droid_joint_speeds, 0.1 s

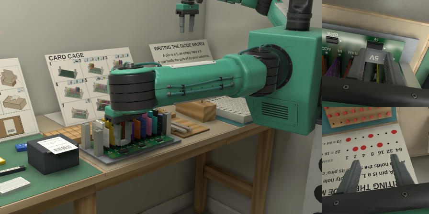R joints 122 41 -111 68 -68 100 -143, 683 -362 347, 0 0 -100, 21 98 -1, 50. L joints 91 73 -100 122 -95 81 -143, 462 361 60, 0 -1 -100, 22 98 0, 30. Torso joints 567. Base. Camera -332 1298 549, 54 -79 -29, -82 -58 3

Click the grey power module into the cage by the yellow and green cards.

[0.00, 0.00, 0.00, 0.00, 0.00, 0.00, 0.00, 0.54, -0.01, -0.03, 0.00, 0.01, 0.00, 0.00, 0.04, 0.99, 0.000, 0.000, 0.000, 0.00]
